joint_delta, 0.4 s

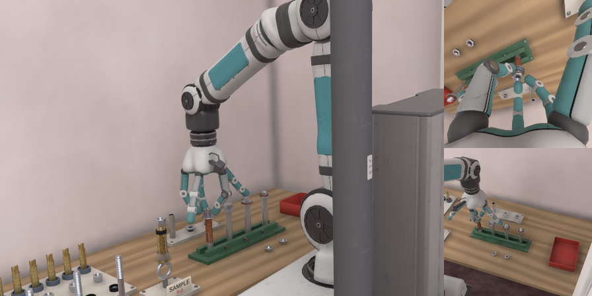R joints 9 -4 124 0 60 -16, 439 -58 939, 0 0 -100, 99 12 0, 26, tips 0 -21 147, 112 -36 130, 12 17 146, -12 17 146, -109 -36 133. Torso joints 538. Camera -417 850 1337, 65 -73 -20, -76 -65 -5

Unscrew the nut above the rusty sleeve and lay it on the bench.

R502498501504499994499t500500500i500500500m500500500r500500500l496499496
